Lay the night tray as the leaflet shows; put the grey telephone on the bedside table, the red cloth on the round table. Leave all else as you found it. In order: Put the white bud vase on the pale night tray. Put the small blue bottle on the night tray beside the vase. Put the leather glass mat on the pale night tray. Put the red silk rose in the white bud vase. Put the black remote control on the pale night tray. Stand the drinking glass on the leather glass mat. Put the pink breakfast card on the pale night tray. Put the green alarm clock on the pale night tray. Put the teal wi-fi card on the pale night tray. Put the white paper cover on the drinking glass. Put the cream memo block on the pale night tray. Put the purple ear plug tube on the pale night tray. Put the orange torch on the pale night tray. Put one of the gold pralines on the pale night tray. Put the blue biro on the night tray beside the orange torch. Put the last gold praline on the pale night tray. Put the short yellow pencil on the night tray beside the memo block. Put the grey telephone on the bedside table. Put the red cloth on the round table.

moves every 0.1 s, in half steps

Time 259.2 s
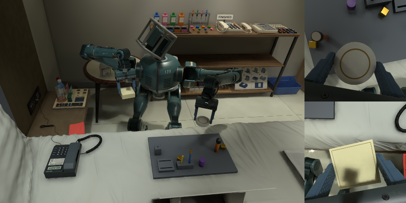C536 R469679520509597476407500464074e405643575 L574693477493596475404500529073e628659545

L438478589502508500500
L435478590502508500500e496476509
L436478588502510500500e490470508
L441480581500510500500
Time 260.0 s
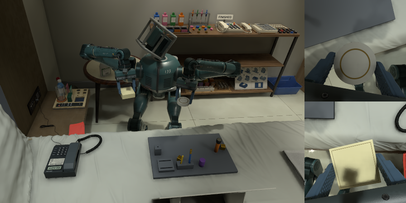C536 R469679520509597476407500464074e405643575 L550684510490597476408500540073e624650547

hold
hold
hold
hold
L500500500500502500500 B500500498
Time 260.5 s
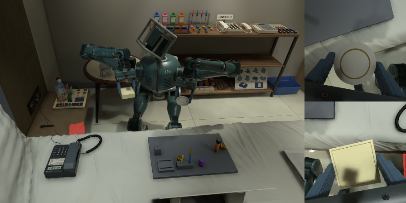C536 R469679520509597476407500464074e405643575 L550684510490597476408500540073e624650547

B500499495
B500499492
B500499489
B500499487
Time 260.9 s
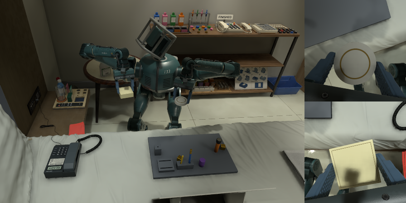C536 R467679521509597476406500467074e404643578 L546684510489597477410500543073e622650544

B500498486
B500498485
B500498484
B500498483
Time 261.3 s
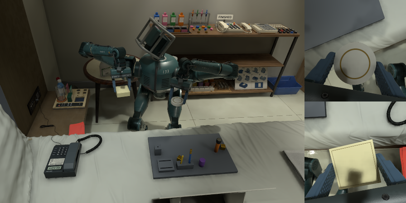C536 R462679524507597475404500471074e401643583 L541684509488597477412500547073e619650540

B500498483
B500498483
B499498484
B499499486
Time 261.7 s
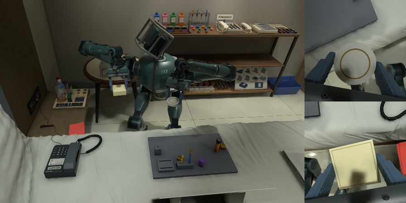C536 R457679526506597475403500475074e399643589 L536684508487597478414500551073e614650535

B500499488
B500499490
B500499492
B500499495
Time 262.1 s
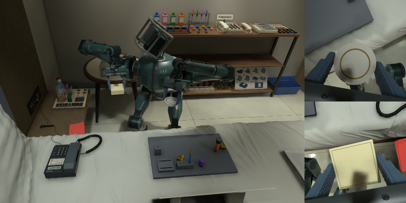C536 R454679529506597475402500478074e398643593 L532684508486597478416500554073e611650533

B500500497
hold
B500500497
B500499494
